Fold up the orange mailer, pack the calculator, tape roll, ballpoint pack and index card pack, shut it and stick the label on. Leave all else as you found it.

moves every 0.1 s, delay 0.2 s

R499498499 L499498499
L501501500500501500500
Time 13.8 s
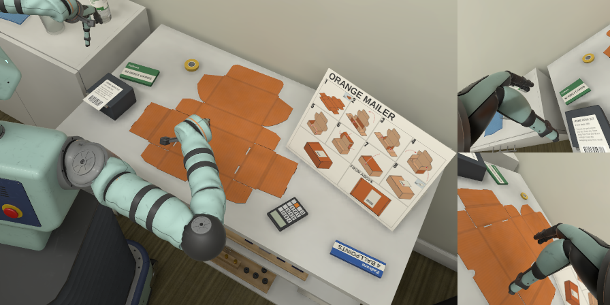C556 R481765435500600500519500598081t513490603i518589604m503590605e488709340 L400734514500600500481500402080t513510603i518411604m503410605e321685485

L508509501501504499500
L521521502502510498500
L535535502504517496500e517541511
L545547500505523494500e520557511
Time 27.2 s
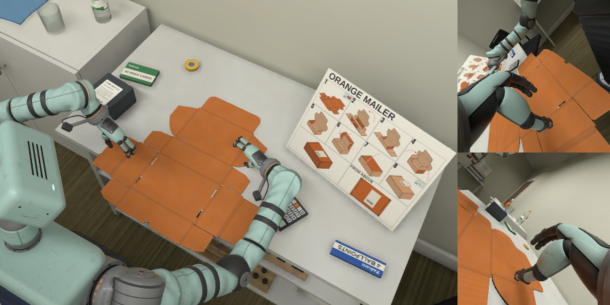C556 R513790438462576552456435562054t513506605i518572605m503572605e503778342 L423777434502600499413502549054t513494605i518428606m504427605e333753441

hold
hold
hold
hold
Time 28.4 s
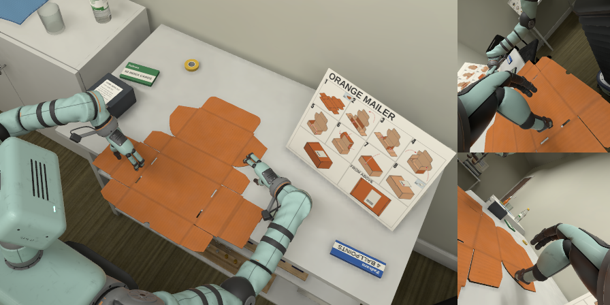C556 R518791427464577553458436564054t513506605i518572605m503572605e505778331 L429777427502600499415502552054t513494605i518428606m504427605e340753436

R502518497500499500500 L518539468501498501500
R501517498 L518539469501498501500
R497516501 L515541474
R494515502 L510541481e510531481
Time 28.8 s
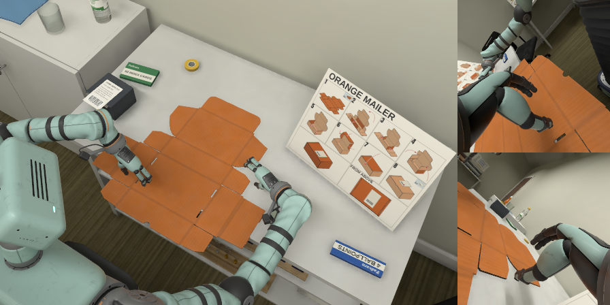C556 R519796427464576553457436563054t513506605i518572605m503572605e504778331 L434789418501600499414501550054t513494605i518428606m504427605e344761433

R494508501501500500500 L504531489e504524484
R496501501502500501500 L501518496501499499500
R497498501 L500513499
R496498501501500501500 L499512499500500500500
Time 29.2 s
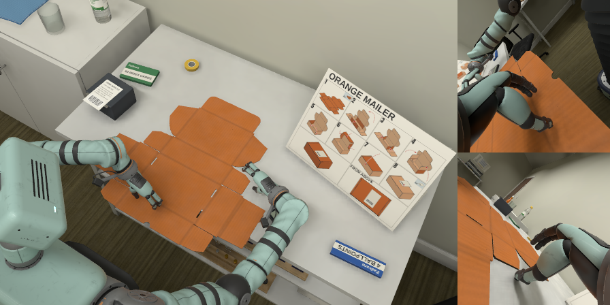C556 R518803428464576554457435563054t513506605i518572605m503572605e502780333 L439806409500600500413500549054t513494605i518428606m504427605e348773426

R492498503 L499508500
R488498505
R487498506 L499499500
R488498506 L500496500
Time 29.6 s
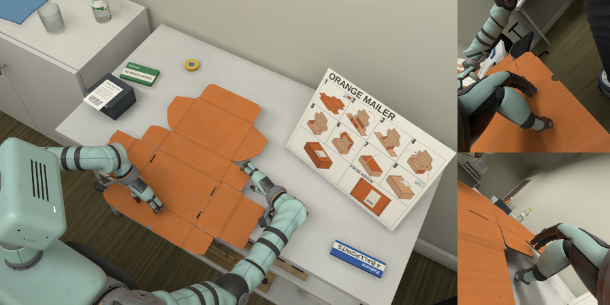C556 R516803429462575555458433562054t513506605i518572605m503572605e501780334 L439812409500600500413500549054t513494605i518428606m504428605e348776424

R492498504501500500500 L504484505500498500500
L510473512500496500500
L521478525500494500500
R499498499 L530490538500493500500
